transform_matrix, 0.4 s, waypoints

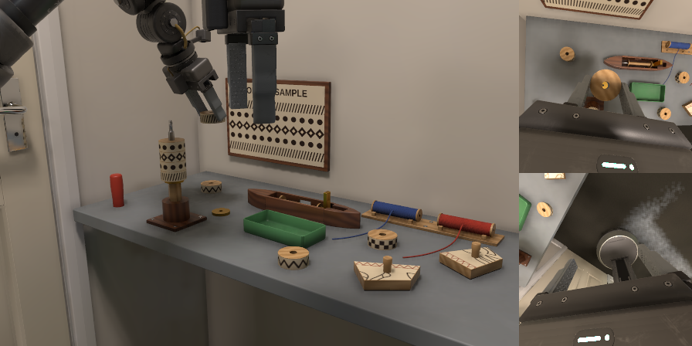R 453 62 300, 0 0 -100, 0 -100 0, 110. L 490 589 220, 45 23 -86, 46 -89 0, 51. Base. Camera 330 -474 366, 23 94 -25, 97 -24 -2
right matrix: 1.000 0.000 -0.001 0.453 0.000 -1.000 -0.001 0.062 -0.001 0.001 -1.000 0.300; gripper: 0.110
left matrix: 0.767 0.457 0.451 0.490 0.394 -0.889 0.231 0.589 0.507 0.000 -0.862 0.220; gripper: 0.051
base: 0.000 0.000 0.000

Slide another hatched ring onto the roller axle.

right matrix: 1.000 0.000 0.000 0.453 0.000 -1.000 0.000 0.061 0.000 0.000 -1.000 0.300
left matrix: 0.771 0.457 0.445 0.415 0.395 -0.890 0.228 0.558 0.500 0.000 -0.866 0.258; gripper: 0.041
base: 0.000 0.000 0.001
